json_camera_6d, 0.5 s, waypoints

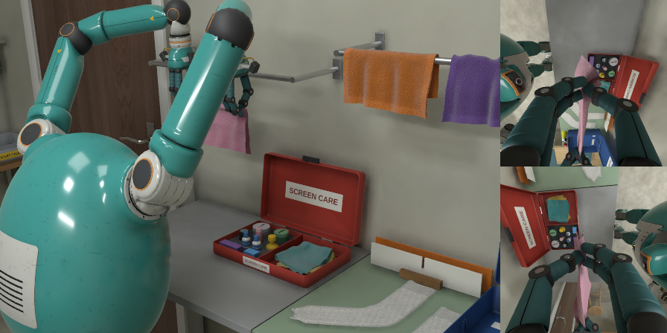R -30 -144 1628, 8 94 34, -67 31 -68, 0, tips 0 -8 143, 12 4 146, -12 3 145. L -171 -184 1757, 8 93 35, 67 -31 67, 0, tips 0 8 144, 12 -4 145, -12 -5 146. Base. Camera 846, -4 -95 -31
{"right": {"position": [-0.030, -0.144, 1.628], "rotation": [0.739, 0.174, -0.651, -0.668, 0.308, -0.677], "gripper": 0.000, "thumb": [0.000, -0.008, 0.143], "index": [0.012, 0.004, 0.146], "middle": [-0.012, 0.003, 0.145]}, "left": {"position": [-0.171, -0.184, 1.757], "rotation": [-0.737, -0.179, 0.651, 0.670, -0.311, 0.674], "gripper": 0.000, "thumb": [0.000, 0.008, 0.144], "index": [0.012, -0.004, 0.145], "middle": [-0.012, -0.005, 0.146]}, "base": [0.000, 0.000, 0.000]}

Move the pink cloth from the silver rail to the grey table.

{"right": {"position": [-0.061, 0.043, 1.643], "rotation": [0.740, 0.170, -0.651, -0.671, 0.257, -0.695], "gripper": 0.000, "thumb": [0.000, 0.009, 0.134], "index": [0.012, -0.012, 0.138], "middle": [-0.012, -0.011, 0.138]}, "left": {"position": [-0.202, 0.004, 1.774], "rotation": [-0.738, -0.177, 0.651, 0.674, -0.257, 0.693], "gripper": 0.001, "thumb": [0.000, -0.008, 0.135], "index": [0.012, 0.011, 0.138], "middle": [-0.012, 0.010, 0.138]}, "base": [0.000, 0.000, 0.000]}
